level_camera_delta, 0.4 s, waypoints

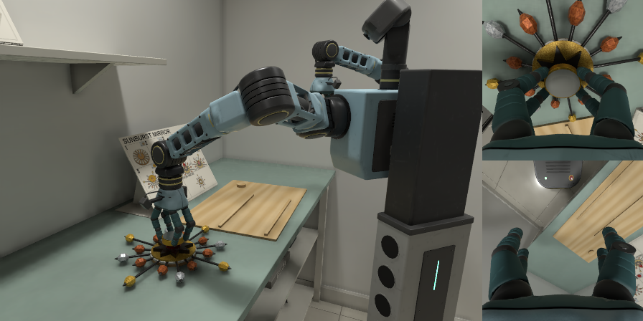R 283 129 1196, 0 100 0, -93 0 -36, 112, tips 19 -66 131, 19 66 131, -19 66 131, -19 -66 131. L -174 401 811, 0 100 0, -78 0 62, 38, tips 19 27 130, 19 -27 131, -19 -28 130, -19 29 130. Base. Camera 464, 0 24 97, 100 -1 0

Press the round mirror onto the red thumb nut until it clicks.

R500500500500500500500i500500500m500500500r500500500 L500505499500500500485t500490498i501516496m501517495r501483496 B500500500
